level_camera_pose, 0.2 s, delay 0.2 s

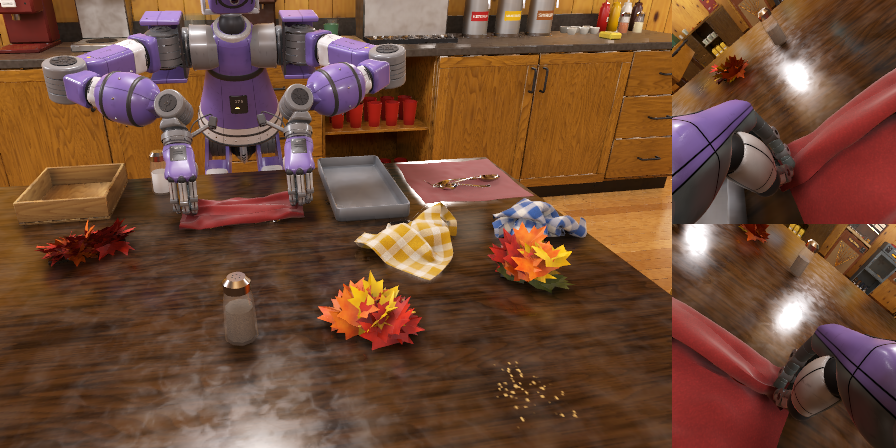R -320 473 1054, 1 100 0, 23 -1 -97, 0, tips 16 46 121, 21 58 125, 5 56 124, -12 54 121. L -93 472 1095, 0 100 0, -13 0 99, 0, tips 15 -47 121, 21 -55 124, 4 -55 124, -13 -52 122. Base. Camera 1258, 0 44 90, 100 0 0
R420618513501600500523499403000t500500500i500500500m500500500r500500500 L477618524500600500487500599000t500500500i500500500m500500500r500500500 B500500500

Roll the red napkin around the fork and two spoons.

R420620514t501511496i499489496m500497499r500501500 L477620524t502490496i499508497m501503499
